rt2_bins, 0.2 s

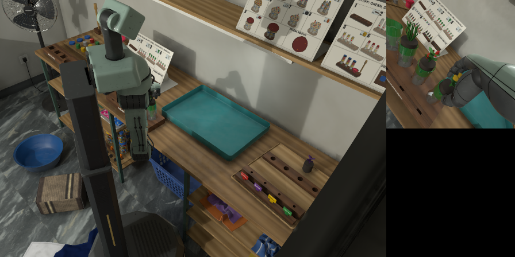R 257 454 172, 5 6 -100, 71 70 8, 58, tips 19 17 149, 31 94 150, 8 94 150, -14 51 73. Base. Camera -116 -1086 1400, 28 68 -68, 93 -36 3

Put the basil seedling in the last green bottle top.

0 128 128 135 128 128 128 126 128 128 128 128 128 128 128 128 128 128 127 131 128 128 128
